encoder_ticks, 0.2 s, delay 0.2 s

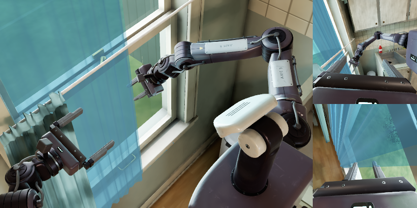R joints 109 54 -118 98 -35 0 -127, 645 -194 1138, 57 35 -74, 82 -24 52, 45. L joints 44 61 -9 113 -55 49 -119, 435 127 1424, 1 -100 -7, -96 1 -28, 110. Torso joints 858. Camera -89 419 2201, 45 -45 -77, -73 -68 -4
3291,2664,708,3165,1647,2043,608,45,2547,2741,1946,3339,1421,2611,695,110,858

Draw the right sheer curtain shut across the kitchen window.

3292,2665,708,3167,1646,2042,608,0,2545,2742,1949,3341,1422,2611,696,110,858
